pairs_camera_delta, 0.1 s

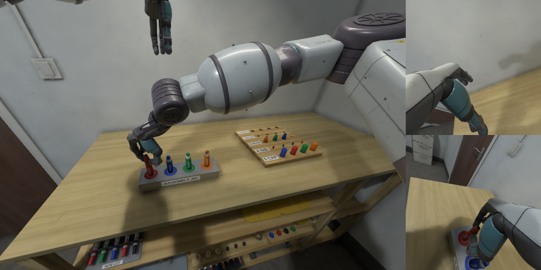R -189 92 471, 0 86 51, -87 -25 43, 11, tips 25 35 134, 27 75 135, 9 56 78. L -135 -299 468, 0 86 52, 41 47 -78, 119, tips 22 14 152, 30 -130 154, 6 -130 154. Base. Camera 1261, 0 -86 -52

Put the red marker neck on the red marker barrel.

R: position x=+0 y=-9 z=-5 grip=+8 thumb thumb_x=+0 thumb_y=-4 thumb_z=+0 index index_x=-1 index_y=+8 index_z=+0 middle middle_x=+0 middle_y=-1 middle_z=+6 | L: position x=+0 y=+0 z=+0 | base forward=+0 left=+0 turn_left=+0.0
